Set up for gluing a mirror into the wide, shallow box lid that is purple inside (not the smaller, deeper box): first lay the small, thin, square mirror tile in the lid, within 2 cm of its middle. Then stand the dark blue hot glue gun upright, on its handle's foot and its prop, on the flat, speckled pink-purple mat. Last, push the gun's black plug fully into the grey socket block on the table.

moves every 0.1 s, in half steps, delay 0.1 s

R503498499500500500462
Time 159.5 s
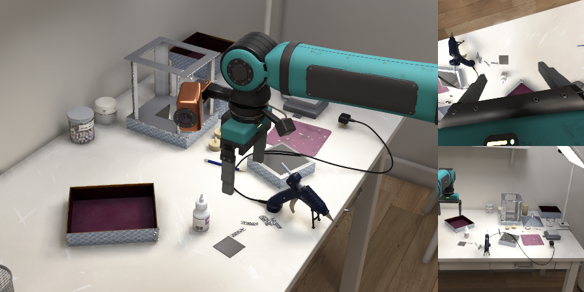C532 R517676506500600500453500412110

R501502503500508500500
R500508506500520500500
R499514510500534500500
R498518512500542500500
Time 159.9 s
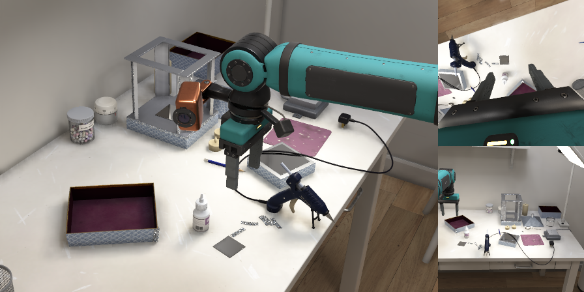C532 R517677507500600500447500415072

R498520514500546500500
R498522514500548500500
R499522515500548500500
R499522515502548501500
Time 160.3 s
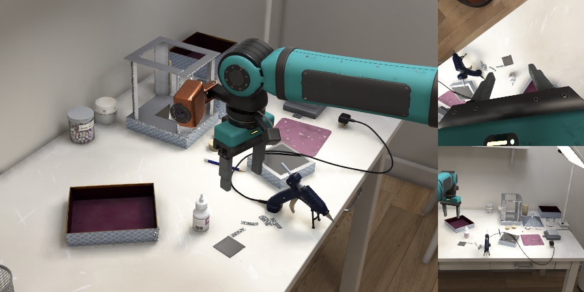C532 R516681509500600500426500432072

R499520515502548501500
R498522514502548501500
R498522514500548500500
R498522514500548500500
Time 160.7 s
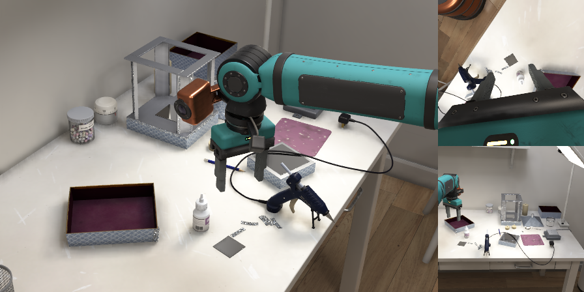C532 R516685512500600500410500456072

R498520514500548500500
R498522514500548500500
R499522515500548500500
R499522515500548500500
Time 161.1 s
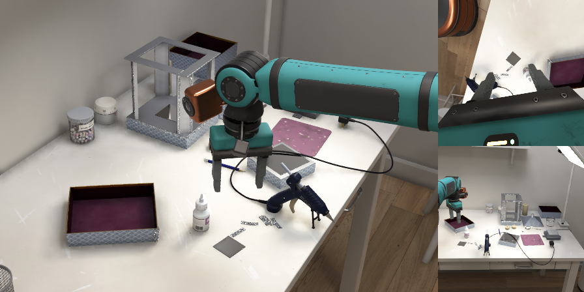C532 R515689514500600500401500483072

R498520514500548500500
R498520514502548501500
R498522514502548501500
R498524514500546500500
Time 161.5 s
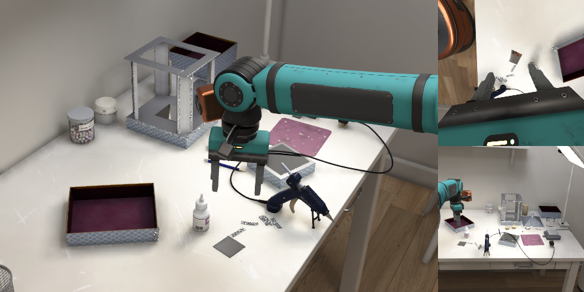C532 R514693517500600500401500511072

R498526514500546500500
R498530514500548500500
R499536515500548500500
R499544515500548500500
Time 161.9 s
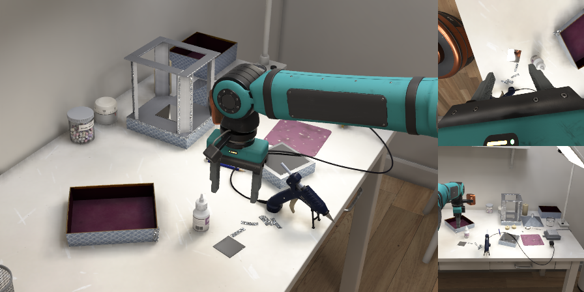C532 R514698519500600500408500538072

R498556514500546500500
R498570512500544500500
R499578508500534500500
R500580506500522500500
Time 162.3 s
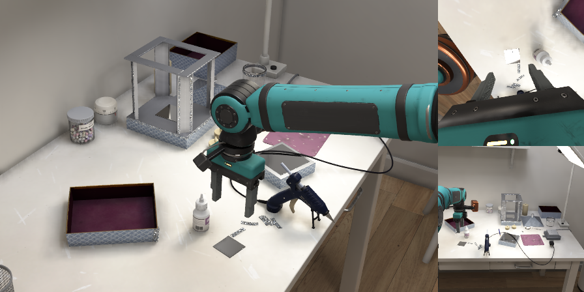C532 R513708522500600500421500562072

R501572503
R500558500
R503538499
R501518498502500501500
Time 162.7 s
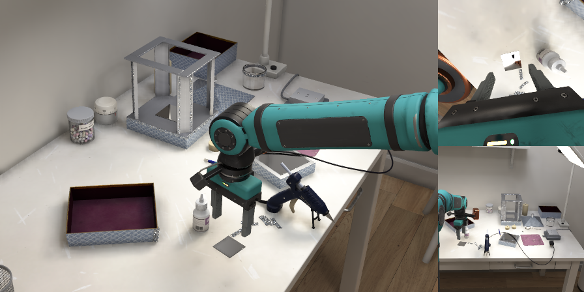C532 R513720523500600499426500567072

hold
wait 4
R503496499
R503494499
hold
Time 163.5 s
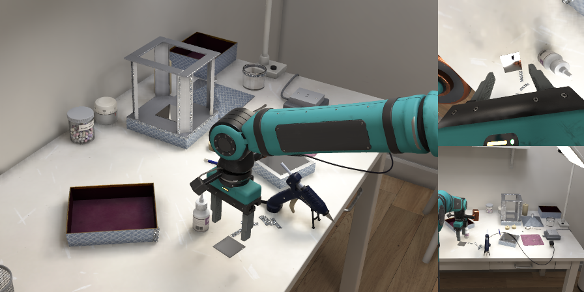C532 R513722522500600500426500567072

hold
hold
R502500501
R502512501
R500526500
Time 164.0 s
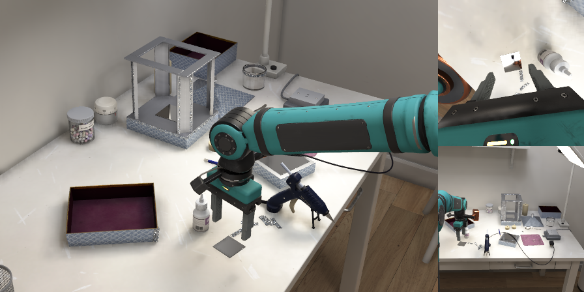C532 R513722523500600500426500567072

R500540500
R497548501
R500548500
R500544500
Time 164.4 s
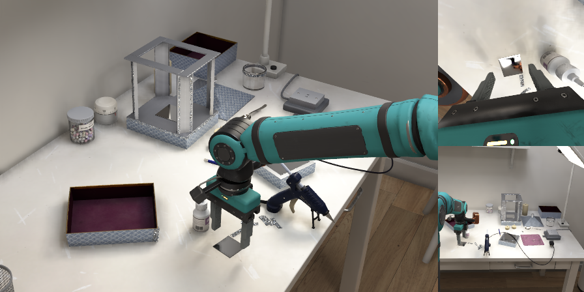C532 R513729523500600500426500567072

R503534499
R500522500
R503512499
hold
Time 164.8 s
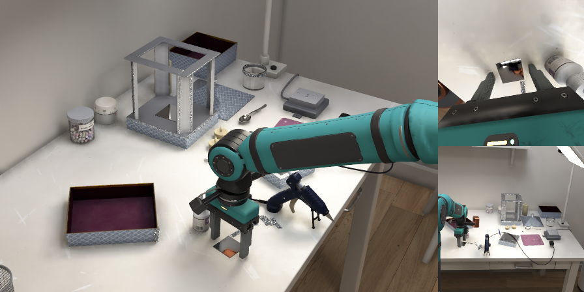C532 R513735523500600500426500567072

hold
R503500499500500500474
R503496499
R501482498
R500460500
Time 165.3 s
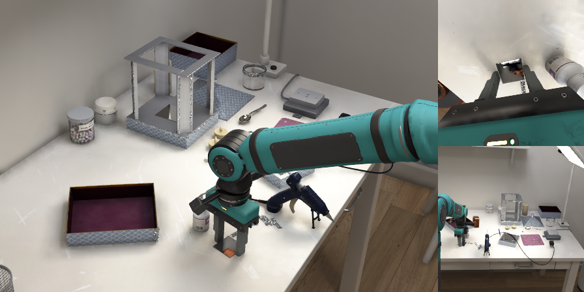C532 R513735523500600500426500567049

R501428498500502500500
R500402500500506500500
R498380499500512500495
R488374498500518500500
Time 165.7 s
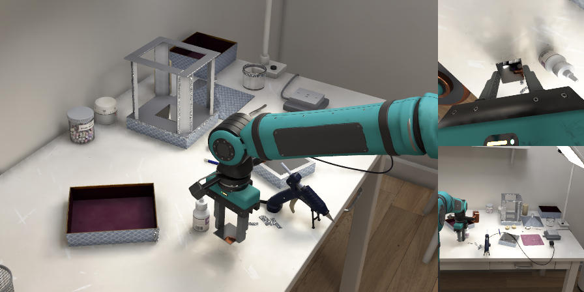C532 R513723523500600500427500568050

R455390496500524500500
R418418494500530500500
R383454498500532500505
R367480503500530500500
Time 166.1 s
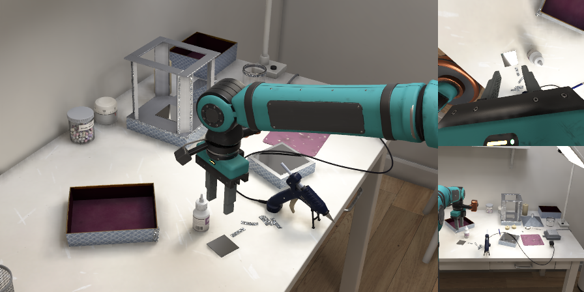C532 R504706522500600500438500578044

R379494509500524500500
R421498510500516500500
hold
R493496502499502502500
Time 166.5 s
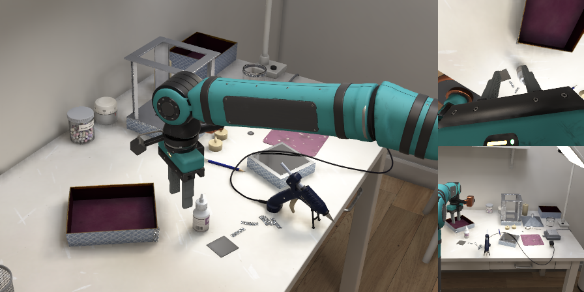C532 R486704524501600500448500586045

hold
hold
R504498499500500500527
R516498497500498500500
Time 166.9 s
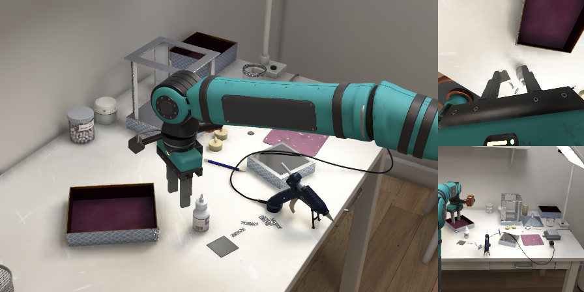C532 R486704524500600500449500586045

R533498494500496500500
R555502493500492500500
R573504490500490500500
R588512489500488500500
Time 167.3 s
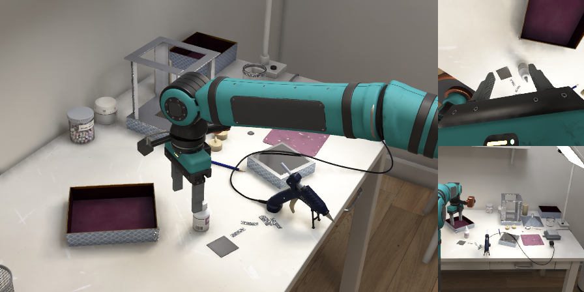C532 R491705523500600500446500584072

R594522491500486500500
R580540494500486500500
R559556498500486500500
R535564501500488500500
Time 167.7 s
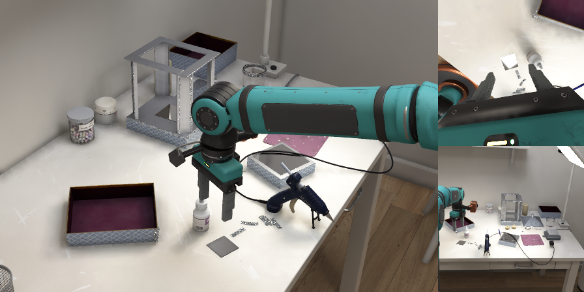C532 R506709522500600500440500580072

R522562503500490500500
R514550502
R510538501500496500500
R506522502
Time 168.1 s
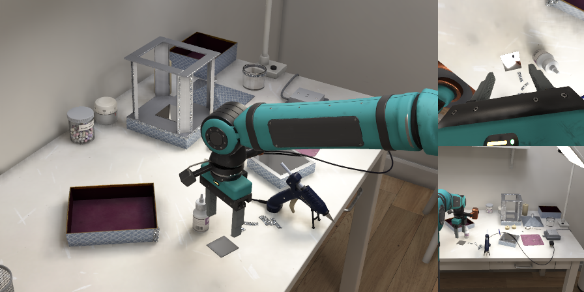C532 R509720522500600500436500577072

hold
hold
hold
hold
R501510498500498500490
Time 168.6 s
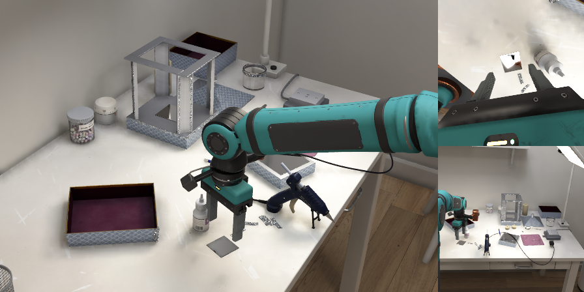C532 R510722523500600500435500576072

R501524498
R501540498
R500546500
R500546500
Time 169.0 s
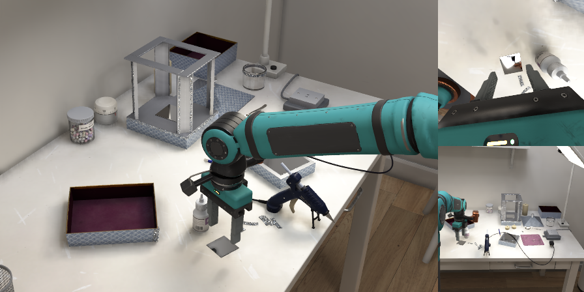C532 R509726523500600500434500575062

R500540500
R501530498
R503522499
R503512499
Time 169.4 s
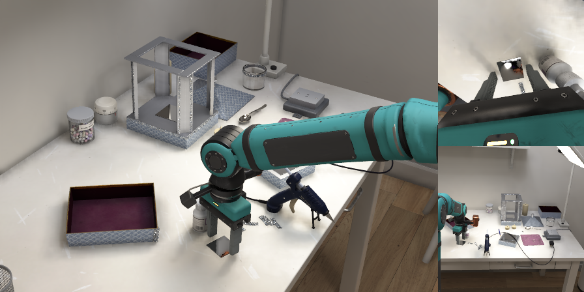C532 R509733523500600500434500575062

hold
hold
R501498498500500500483
hold
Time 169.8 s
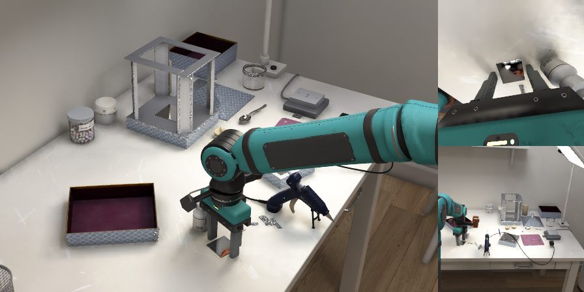C532 R509735523500600500434500575062

hold
R502494501
R502480501
R502460501500500500495
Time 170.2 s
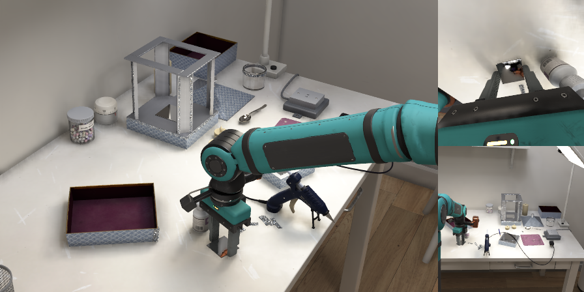C532 R509734523500600500434500575049

R501432498500502500500
R501408498500504500500
R498384499500508500500
R492376499500514500500
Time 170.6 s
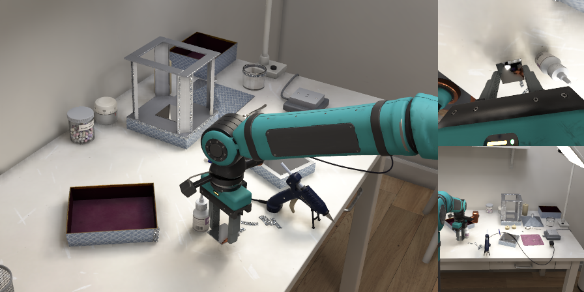C532 R509723523500600500435500576049

R459390497500520500500
R422418493500524500500
R390452496500526500500
R373478503500526500500
